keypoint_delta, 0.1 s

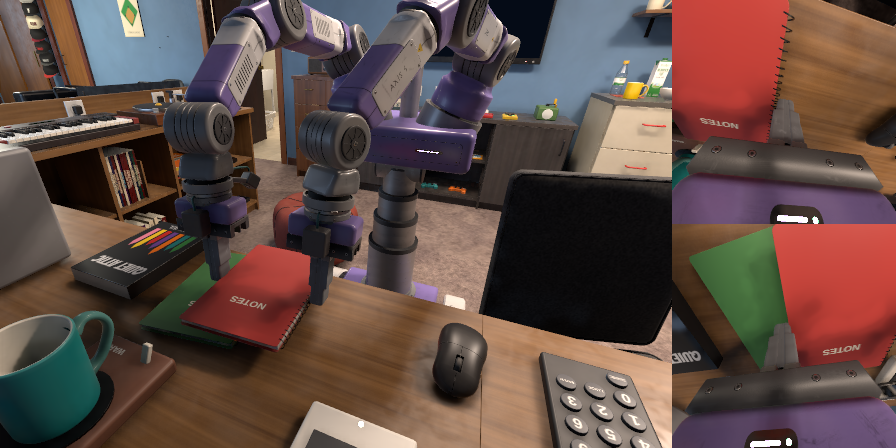R -183 314 446, 1 100 -10, 95 -4 -31, 0. L -19 315 392, -8 99 -14, 95 3 -32, 0. Camera 364, 1 45 89, 100 -2 0

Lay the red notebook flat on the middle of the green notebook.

R461499511502501499511499498 L451498522501501499492499500
